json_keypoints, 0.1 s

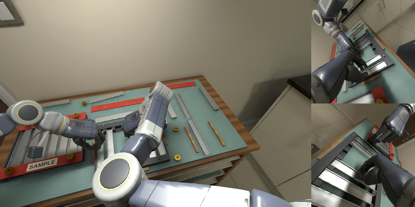R 458 52 896, 2 -2 -100, -19 98 -2, 0, tips 15 40 124, 24 53 125, 7 52 125, -10 43 56, -22 42 51. L 401 201 944, 0 -1 -100, -20 98 -1, 9, tips 15 -35 125, 24 -59 125, 7 -59 125, -10 -40 66, -21 -39 59. Base. Camera 114 -4 1456, 69 -6 -72, -8 -100 0
{"right": {"points": [455.9, 54.4, 1015.9, 459.6, 42.3, 896.2, 455.8, 61.9, 895.7], "thumb": [14.7, 39.8, 123.9], "index": [23.9, 52.9, 125.2], "middle": [6.7, 52.4, 125.5], "ring": [-10.1, 43.2, 55.8], "little": [-21.8, 41.8, 50.5]}, "left": {"points": [401.9, 202.2, 1064.4, 398.4, 215.7, 944.3, 404.2, 186.9, 944.5], "thumb": [15.0, -34.6, 124.5], "index": [24.2, -59.0, 125.4], "middle": [6.6, -59.1, 124.9], "ring": [-9.7, -39.9, 66.0], "little": [-21.5, -38.8, 59.3]}, "base": [0.0, 0.0, 0.000]}

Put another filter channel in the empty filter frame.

{"right": {"points": [455.9, 54.4, 1014.3, 459.6, 42.1, 894.5, 455.7, 62.1, 894.1], "thumb": [14.9, 49.2, 120.8], "index": [22.9, 49.0, 123.5], "middle": [6.1, 47.2, 123.1], "ring": [-10.2, 43.5, 55.6], "little": [-21.5, 41.8, 50.5]}, "left": {"points": [401.8, 202.2, 1064.4, 398.3, 215.8, 944.3, 404.2, 186.8, 944.5], "thumb": [15.1, -34.4, 124.6], "index": [24.1, -58.8, 125.5], "middle": [6.1, -58.8, 124.9], "ring": [-9.8, -40.3, 65.8], "little": [-20.8, -38.8, 58.6]}, "base": [-0.2, 0.2, 0.000]}
